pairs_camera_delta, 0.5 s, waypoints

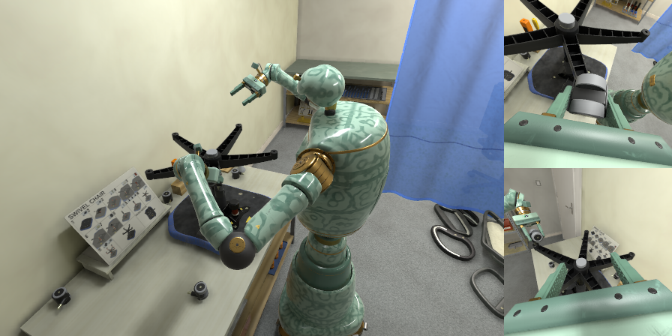R -60 -322 1259, -76 63 -19, -63 -62 47, 81. L -147 40 1026, 20 19 96, 97 9 -22, 57. Base. Camera 1745, -5 -82 -57

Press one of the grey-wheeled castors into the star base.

R: position x=+0 y=+0 z=+0 | L: position x=+0 y=+10 z=+7 grip=-10 | base forward=+0 left=+0 turn_left=+0.0
